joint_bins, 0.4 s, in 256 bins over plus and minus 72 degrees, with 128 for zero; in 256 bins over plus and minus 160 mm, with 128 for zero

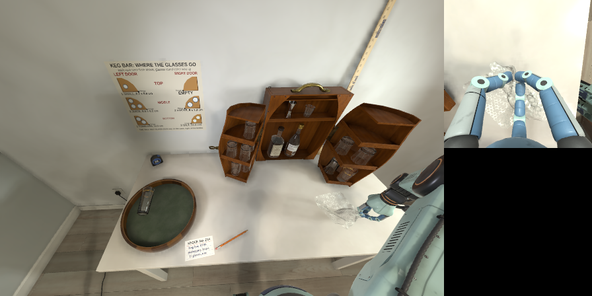R joints 55 56 78 7 43 167, 328 -501 54, 1 0 -100, -67 74 -1, 8, tips 0 -18 147, 9 -3 146, -5 8 144. Torso joints 306. Base. Head -3 43. Camera 53 206 784, 73 -4 -68, -5 -100 0

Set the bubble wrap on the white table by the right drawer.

130 131 132 129 121 127 0 128 128 128 128 128 128 128 128 128 128 128 128 128 128 128
